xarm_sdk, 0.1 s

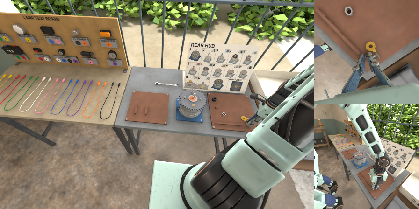R 404 -347 24, 0 0 -100, 91 -42 0, 12. Base. Camera -8 143 711, 57 6 -82, 11 -99 0
arm.set_servo_cartesian([403.7, -346.8, 23.6, -179.9, -0.1, 65.0])
arm.set_gripper_position(77)
base.move(0.0, 0.0, 0.0)

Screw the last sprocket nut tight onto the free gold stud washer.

arm.set_servo_cartesian([403.2, -342.8, 48.6, -179.9, -0.1, 69.0])
arm.set_gripper_position(62)
base.move(0.0, 0.1, 0.0)
